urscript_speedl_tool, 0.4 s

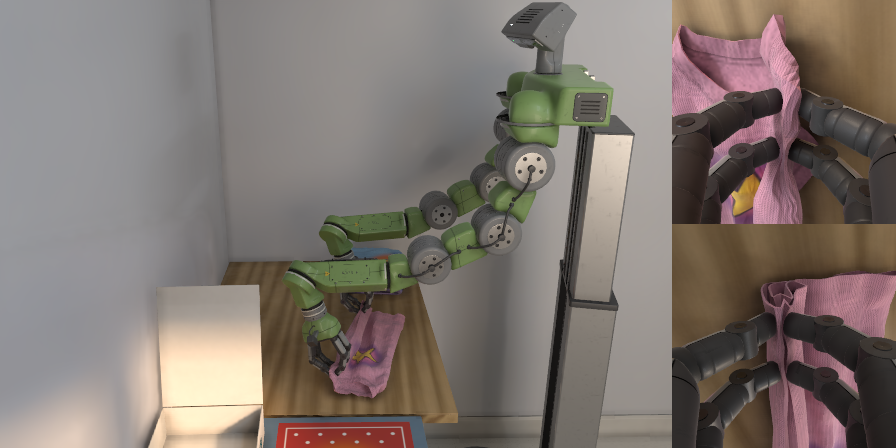R 71 863 1698, 32 95 -8, 92 -33 -22, 1, tips 18 -10 144, 18 6 143, -18 8 144, -18 -9 144. L -8 864 1367, 32 94 -7, -92 33 22, 1, tips 19 10 144, 18 -7 144, -18 -8 144, -18 8 144. Base. Camera 910, 0 33 94, 100 1 0

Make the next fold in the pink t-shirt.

speedl(in_tool([-0.002, -0.046, 0.021, -0.03, -0.01, 0.00]), a=5) # right
rq_move(255) # right
set_thumb([0.000, 0.000, 0.000]) # right
set_index([0.000, 0.000, 0.000]) # right
set_middle([0.000, 0.000, 0.000]) # right
set_ring([0.000, 0.000, 0.000]) # right
speedl(in_tool([-0.001, 0.047, 0.021, 0.01, 0.00, 0.00]), a=5) # left
rq_move(255) # left
set_thumb([0.000, 0.000, 0.000]) # left
set_index([0.000, 0.000, 0.000]) # left
set_middle([0.000, 0.000, 0.000]) # left
set_ring([0.000, 0.000, 0.000]) # left
set_base([0.000, 0.000, 0.000])
